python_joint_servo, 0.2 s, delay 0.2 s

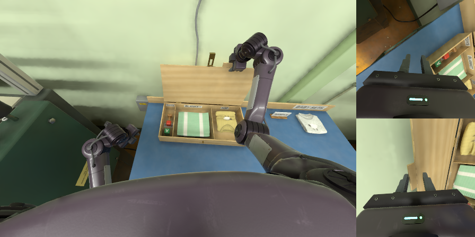R joints 43 12 17 80 -53 -85 -48, 698 -365 383, 59 -10 -80, -79 13 -60, 38. L joints -13 -3 13 119 -63 -80 -85, 423 207 163, 37 -7 -93, 64 -70 31, 28. Torso joints 886. Base. Head -6 57. Camera 126 -8 783, 53 -5 -84, -10 -100 0
right.servo_j([0.743, 0.208, 0.291, 1.389, -0.922, -1.477, -0.829])
right.gripper.move(0.038)
left.servo_j([-0.227, -0.053, 0.230, 2.081, -1.093, -1.396, -1.488])
left.gripper.move(0.028)
torso.move(0.886)
base.move(0.000, 0.000, 0.000)
head.move(-0.099, 1.000)

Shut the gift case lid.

right.servo_j([0.610, 0.071, 0.438, 1.652, -1.043, -1.570, -0.838])
right.gripper.move(0.034)
left.servo_j([-0.226, -0.053, 0.230, 2.080, -1.093, -1.396, -1.488])
